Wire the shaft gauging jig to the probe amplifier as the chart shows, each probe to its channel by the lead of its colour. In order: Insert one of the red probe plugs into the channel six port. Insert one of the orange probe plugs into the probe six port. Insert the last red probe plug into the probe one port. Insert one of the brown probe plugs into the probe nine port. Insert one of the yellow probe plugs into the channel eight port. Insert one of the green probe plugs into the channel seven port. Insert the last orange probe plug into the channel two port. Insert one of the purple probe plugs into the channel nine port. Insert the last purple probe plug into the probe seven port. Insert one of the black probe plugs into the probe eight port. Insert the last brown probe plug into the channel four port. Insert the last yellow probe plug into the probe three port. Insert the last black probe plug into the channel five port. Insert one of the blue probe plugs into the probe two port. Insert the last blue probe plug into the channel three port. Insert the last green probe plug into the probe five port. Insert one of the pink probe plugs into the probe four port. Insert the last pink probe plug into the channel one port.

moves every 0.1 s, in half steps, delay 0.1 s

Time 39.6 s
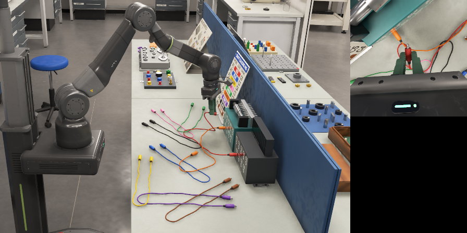C525 R555710710511599496466500406013e473600694

R521524534500432500500
R525538522500460500500
R522534510502482499500
R513520502
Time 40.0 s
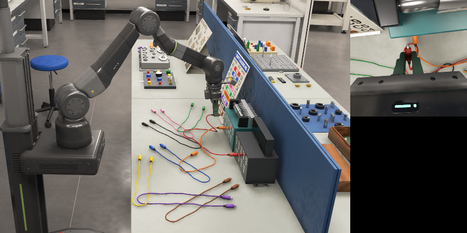C525 R560716717512599501508500400013e477605697

R503508498
hold
hold
hold
R501498497
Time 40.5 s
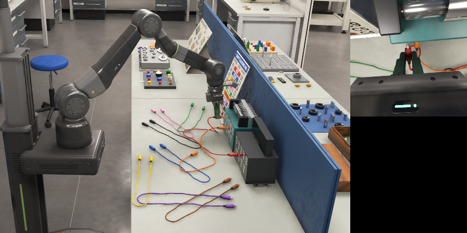C525 R561718717513599502509500400013e479607697

R506498499498500501500
R509498499
R509498499
R509498499
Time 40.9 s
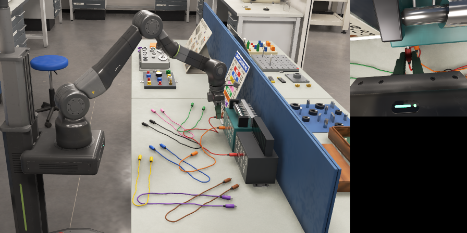C525 R562718718512599501509500400013e480608698

R509498499
R512498500
R514498501
R517498501
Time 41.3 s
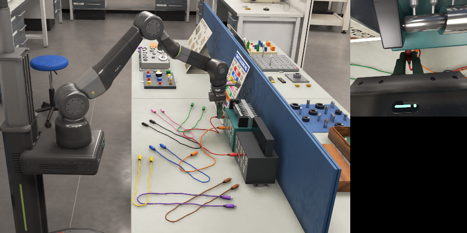C525 R564718718511599501509500400013e481610698

R519500500
R517500501
hold
R506498499
R502498499
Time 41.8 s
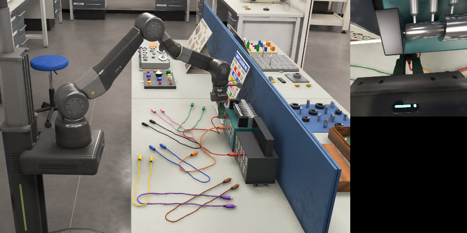C525 R565717718511599501509500400013e483611698

R499498498
R497498499
hold
hold
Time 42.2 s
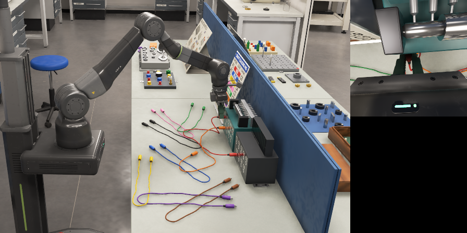C525 R565718718512599501509500400013e482610698

R497498499502500499511
hold
hold
hold
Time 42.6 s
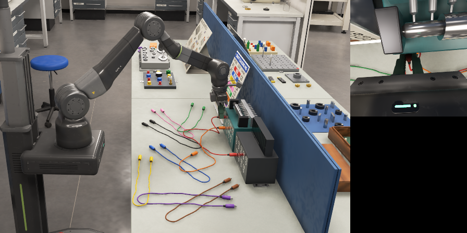C525 R565718718512599501509500400013e482610698

hold
hold
R498492497
R496482498
R491470482499498498500
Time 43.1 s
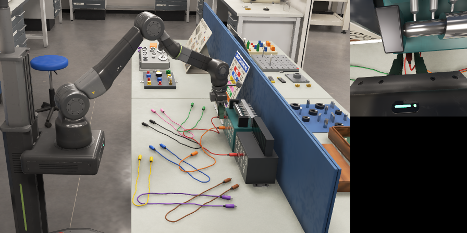C525 R565717718512599501509500400024e482610698

R483462449499492498500
R477470413500486500500
R476490388502482499500
R473510376501482497500
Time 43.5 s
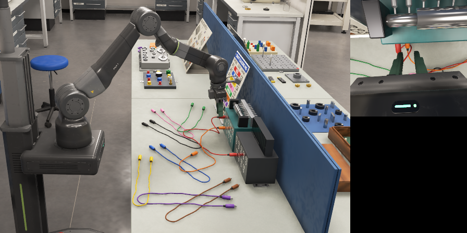C525 R562711708513599502514500401024e478603692

R471516372499482498500
R472516374499480498503
R476516374501480497500
R480516372502480499500
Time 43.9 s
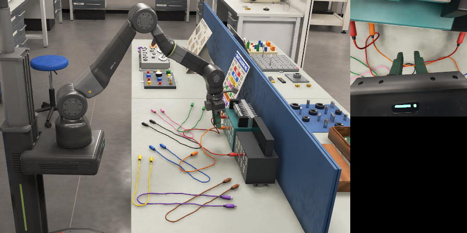C525 R557714682514599504528500404024e476598678

R489516373500480500500
R499516373499480498500
R511518373499480498500
R516518373499480498500
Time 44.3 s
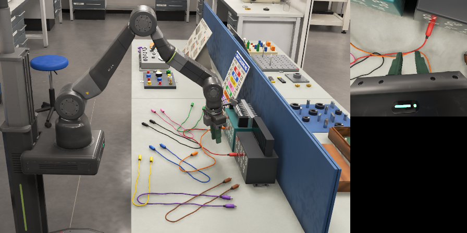C525 R555718655514599507542500409027e478598664

R518518374501478497500
R518516376501480497500
R518514381499480498500
R515512399499484498500
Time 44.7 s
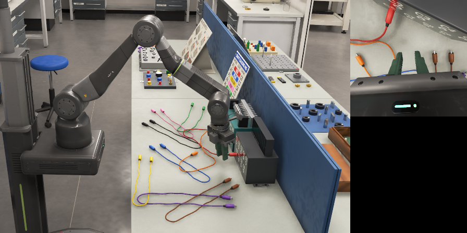C525 R559721631514598510554501416027e484604649

R510510425499488498500
R507506454499492498500
R502500480
R498500497500500500500
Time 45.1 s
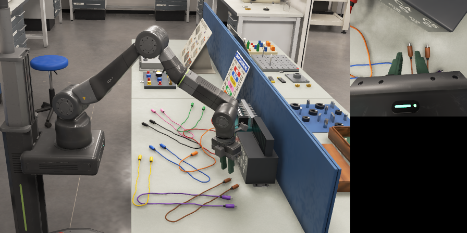C525 R562724612514598511563500422027e488611639

hold
hold
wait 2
R500496504
hold
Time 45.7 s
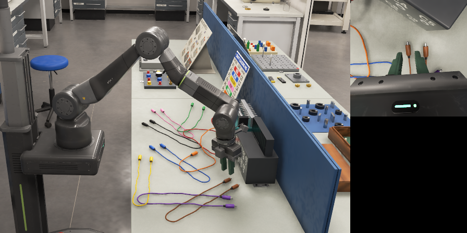C525 R562724610514598512564500423027e488611639

R498498504
hold
hold
R498504501
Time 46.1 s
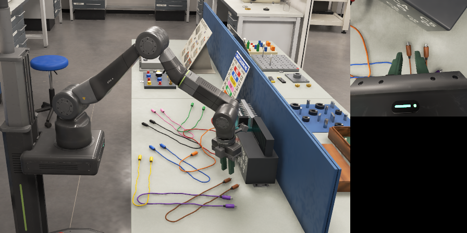C525 R562724611514598512564500423027e488611639

R498512501
R498524501
R498530501
R499536503
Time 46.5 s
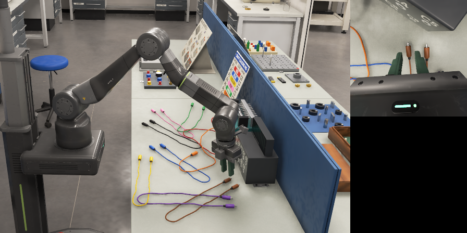C525 R562727611514598512564500423027e489612639

R499534503
R498526501
R497516502
R497508502
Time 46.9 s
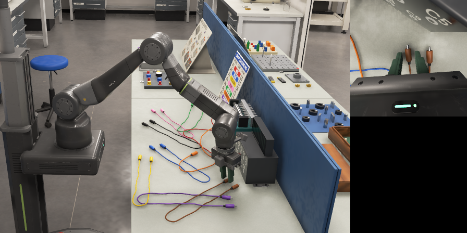C525 R562734611514598512564500423027e492616638

hold
R498498501
R498498501502500499473
hold
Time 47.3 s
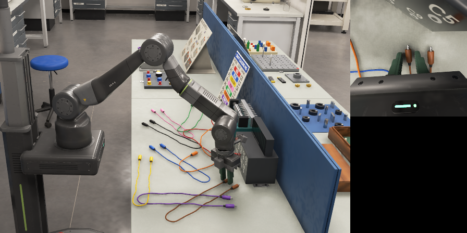C525 R562736611514598512564500423027e492617638

hold
hold
hold
hold
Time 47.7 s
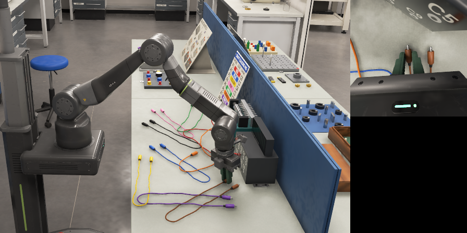C525 R562736611514598512564501423015e492617637

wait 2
R498486501
R498472504
R498452520499506498500
R496440543500510500500
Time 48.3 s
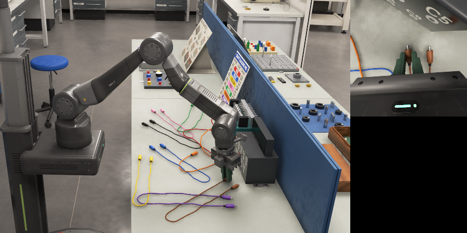C525 R562734611514598512564500423013e491615638

R496450578500518500500
R495472606500526500500
R495486621500530500500
R494490624500530500500
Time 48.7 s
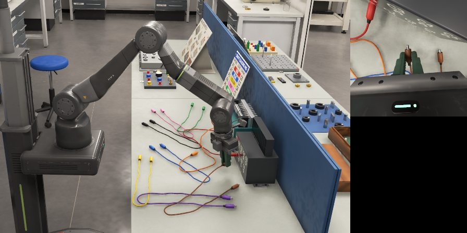C525 R562724626516598510553500415013e486607648

R493492622500528500500
R493492622502528499500
R493492622502530499500
R495494621502530499500
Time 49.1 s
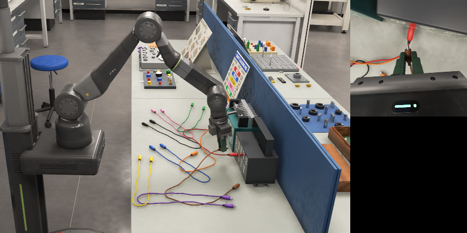C525 R561722651518598506534500406013e483602663

R498500619502530499500
R504510610502528499500
R515526573500518500500
R523536533
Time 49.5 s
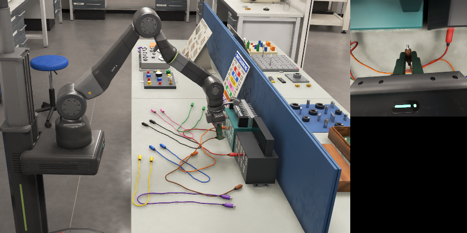C525 R560723676520598502512500401013e481602677

R519532507502502499500
R512520500
R504506500
hold
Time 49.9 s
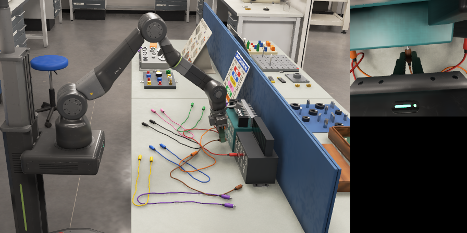C525 R565729681520598502509500400013e486607680

hold
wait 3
R498498497
hold
hold
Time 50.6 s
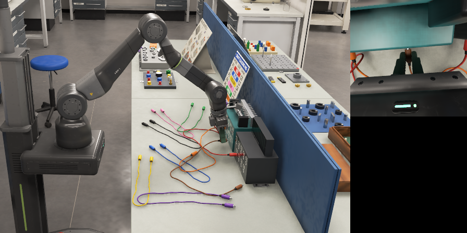C525 R565729681520598502509500400013e486608680

hold
R500500500
R504500500
R509500499
R511498498
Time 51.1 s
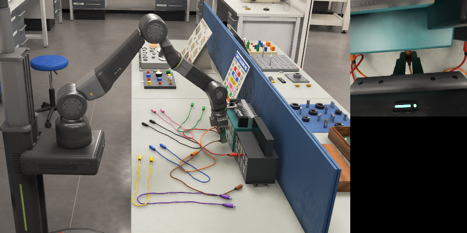C525 R566730681520598502509500400013e486608680

R512496500
R510496501
R514500501
R514500501
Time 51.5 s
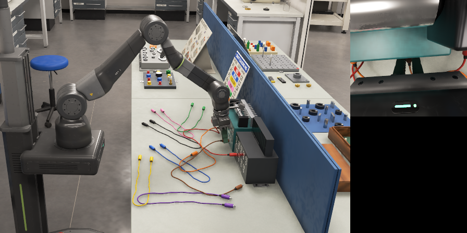C525 R567729681519598502509500400013e488609680

R517500501
R517500501
R516500499
hold
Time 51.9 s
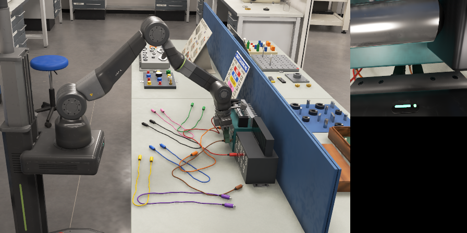C525 R569729681519598502509500400013e489611680

R504500500
R500500500
R497500499
R496500498499500498500
hold
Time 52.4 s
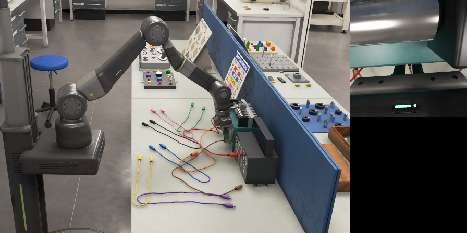C525 R569729681520598502509500400013e488610680

hold
R496498498500500500511
hold
hold
hold
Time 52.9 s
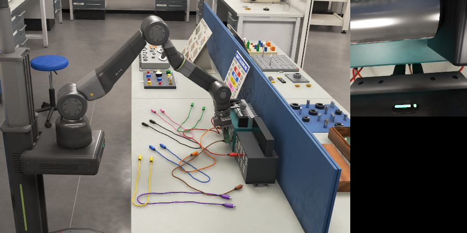C525 R569729681520598502509500400013e488610680

hold
hold
R498496501
R496486500
R483472496500496500500
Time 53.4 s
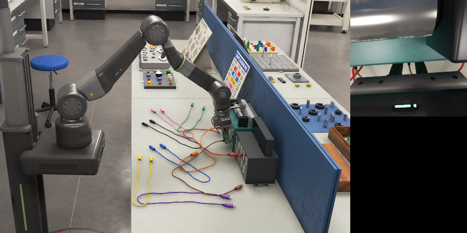C525 R569729681520598502509500400024e488610680

R456460485500484500500
R426458475500468500500
R398474464500456500500
R383494459500446500500
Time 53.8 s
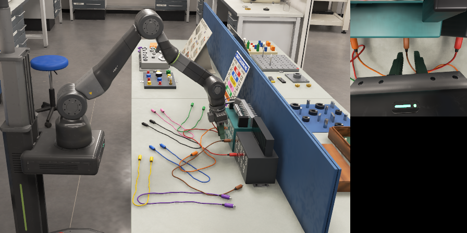C525 R560722678520598504521500402024e481602678

R378504458499442503500
R377504456499442503500
R377504456499444503500
R377504456500442500500
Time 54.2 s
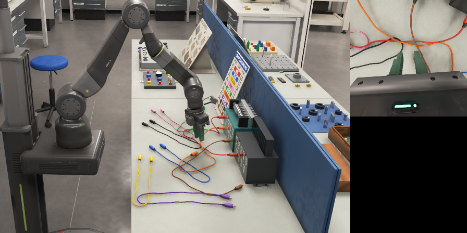C525 R535722669516598511558500419024e469591671

R375504457500442500500
R375504457498442501500
R375504457498442501500
R377504456499442503500
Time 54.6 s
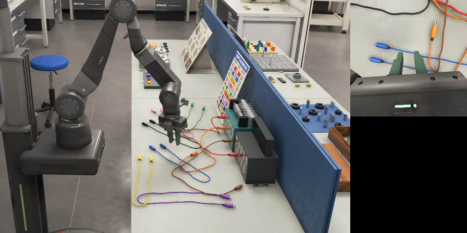C525 R509723660511598517586499449024e459584664

R381504456499444503500
R391504461498450501503
R414502471498460501500
R442500479498472501500
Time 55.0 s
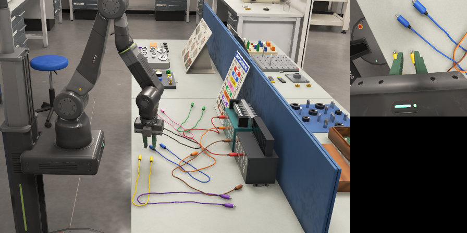C525 R484724651503598519599500487024e451581658

R472502489498486501500
hold
hold
hold
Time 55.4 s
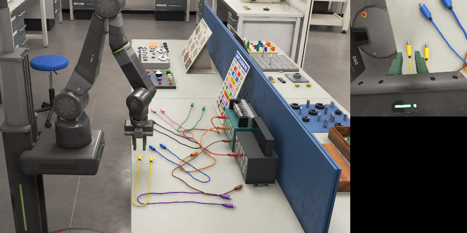C525 R477724648501598519600499500027e449580656

hold
hold
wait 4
R500506500
R500514500
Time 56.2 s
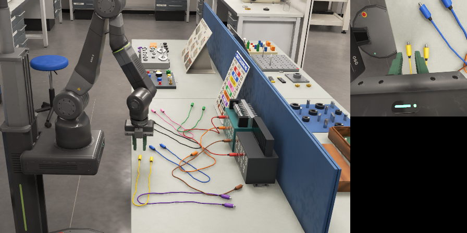C525 R477725648500598518600500500027e449580656

R498524501
R498532501
R498536501500498500500
R501534502
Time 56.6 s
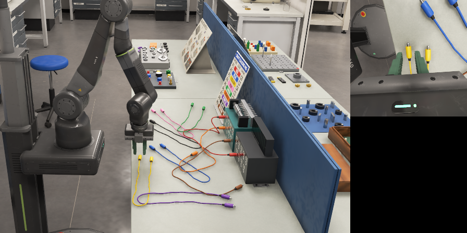C525 R477729648500598518600500500027e455583656

R498526501
R498518501
hold
R500502500
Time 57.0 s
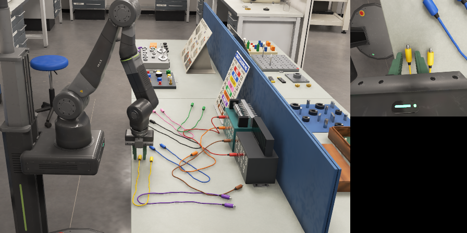C525 R477736649500598518600500500027e463587655

hold
R498500501500500500473
hold
hold
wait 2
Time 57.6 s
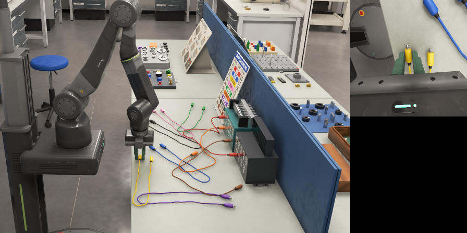C525 R477736649500598518600500500016e463587654

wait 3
R500486500
R503472498500502500500
R520452495500512500500
R546440491500524500500
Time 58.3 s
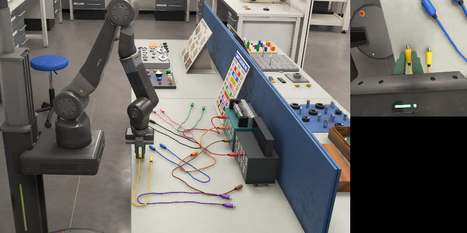C525 R477733649500598518600500500013e460585655

R583452482500540500500
R612476476500554500500
R626492472500560500500
R628494471500562500500
